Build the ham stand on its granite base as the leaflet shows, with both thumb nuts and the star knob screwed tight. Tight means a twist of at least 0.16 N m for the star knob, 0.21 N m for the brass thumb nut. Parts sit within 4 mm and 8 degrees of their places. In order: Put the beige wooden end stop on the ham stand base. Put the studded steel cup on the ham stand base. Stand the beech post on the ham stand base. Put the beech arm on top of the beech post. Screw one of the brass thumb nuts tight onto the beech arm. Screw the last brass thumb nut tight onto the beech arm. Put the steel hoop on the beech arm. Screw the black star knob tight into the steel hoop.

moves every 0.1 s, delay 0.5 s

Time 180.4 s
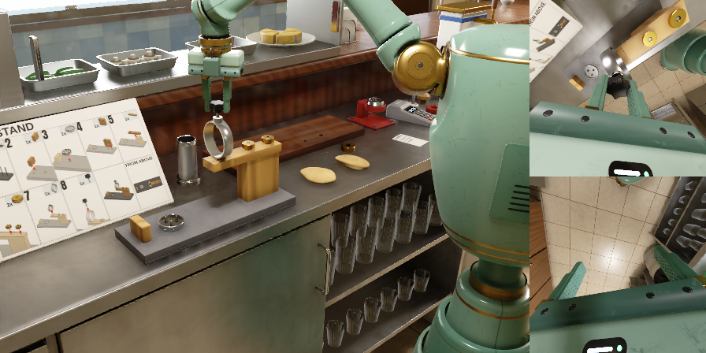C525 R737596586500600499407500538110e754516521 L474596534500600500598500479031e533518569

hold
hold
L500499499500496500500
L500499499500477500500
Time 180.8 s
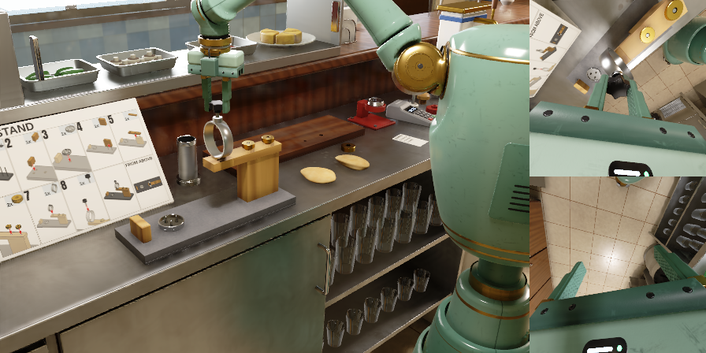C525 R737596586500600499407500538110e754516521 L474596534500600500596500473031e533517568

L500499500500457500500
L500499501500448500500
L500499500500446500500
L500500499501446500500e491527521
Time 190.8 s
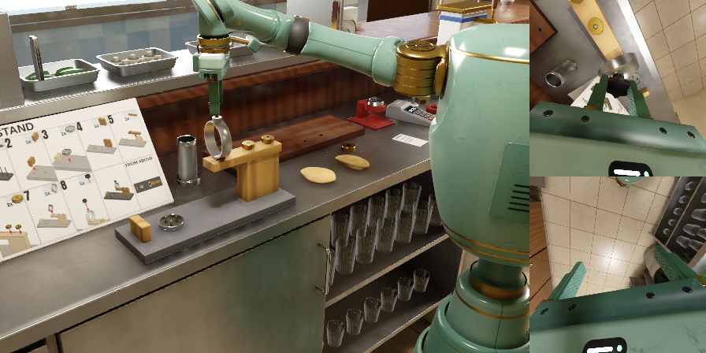C525 R737596586500600499407500538110e754515521 L473595535500600500484500401031e518565587

L500500500500553501500
L500500500500554500500
L500500500500554500500
L500500500501553501500
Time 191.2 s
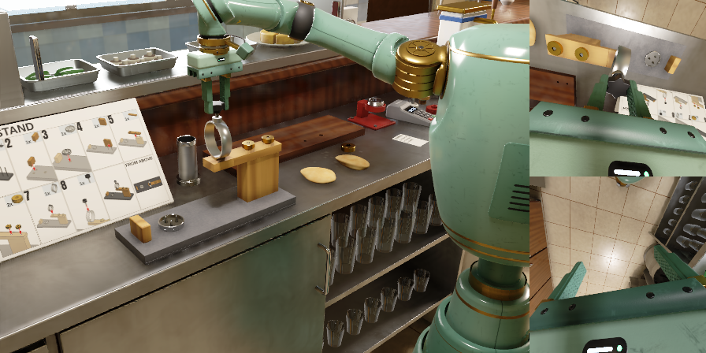C525 R737596586500600499407500538110e754515521 L473595535500600500417500444031e521556588

L500500500501553501500
L500500500500553500500
L500500500500553500500
L500500500501554500500
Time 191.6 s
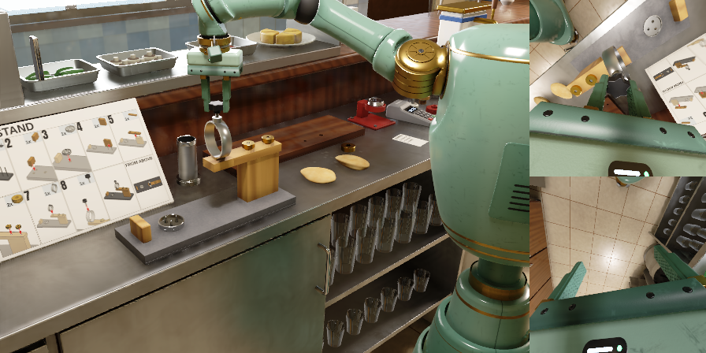C525 R737596586500600499407500538110e754515521 L473595535500600499403500522031e524546587

L500500500501553500500
L500500500500553501500e507482486
L500500500500553500500e503493494
L500500500500553500500e499500499
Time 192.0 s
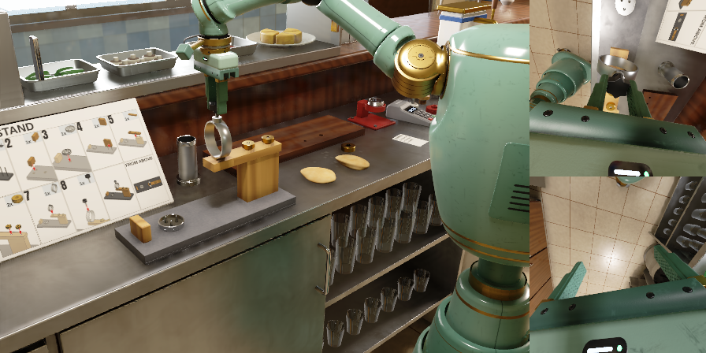C525 R737596586500600499407500538110e754515521 L473596534500600499449501586031e527535583

L500501500501554500500e499501500
L500501500500554500500e499500499
L500501500500553500500e500497496
L500501500500553500500
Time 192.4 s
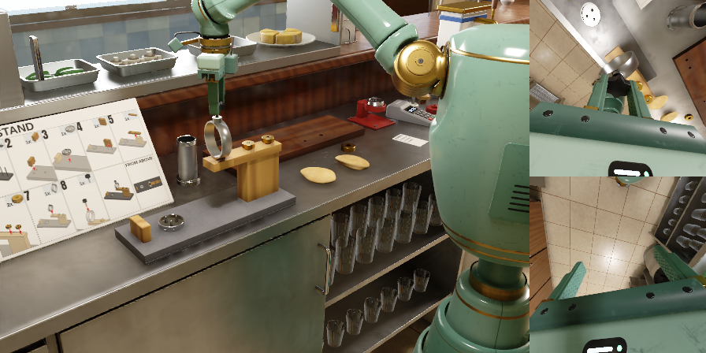C525 R737596586500600499407500538110e754515521 L473596534500600499528501596031e531525577

L500501500500552500500
L500501499500544500500
L500501500500534500500
L500501500500519500500e501495493
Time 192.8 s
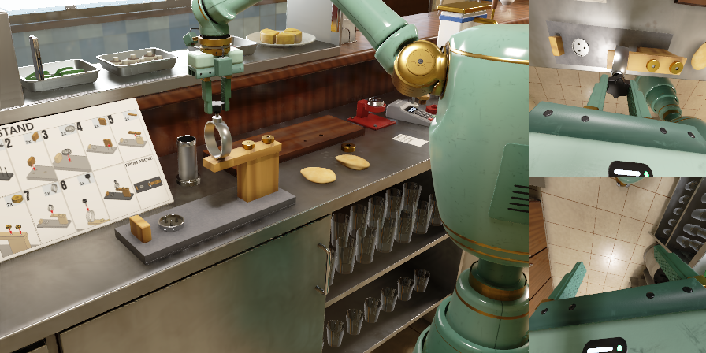C525 R737596586500600499407500538110e754515521 L473596534499600499589501545031e531524577

hold
hold
L500501500500500500500
hold
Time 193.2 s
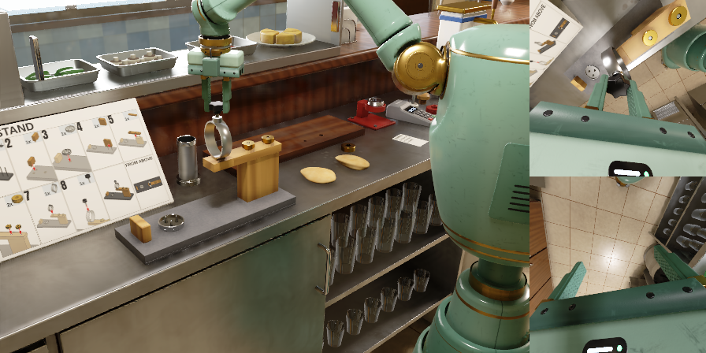C525 R737596586500600499407500538110e754515521 L473596534499600500597501476031e533518569

L500501500500499500531
hold
hold
hold
